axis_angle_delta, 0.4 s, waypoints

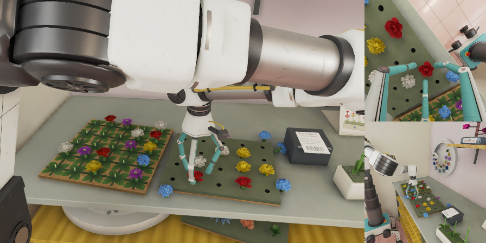R 382 -320 51, 0 0 -100, -32 95 0, 55, tips 0 -34 200, 29 17 200, -29 17 200. Base. Camera -250 -329 604, 85 7 -52, 9 -100 1

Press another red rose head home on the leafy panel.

position: 0.1 0.0 -1.6; rotation: 0.31 -0.95 -0.04 0.1; gripper: 4.2; thumb: 0.0 0.8 -0.1; index: -0.6 -0.4 -0.1; middle: 0.5 -0.3 0.0
base: 0.0 0.0 0.0
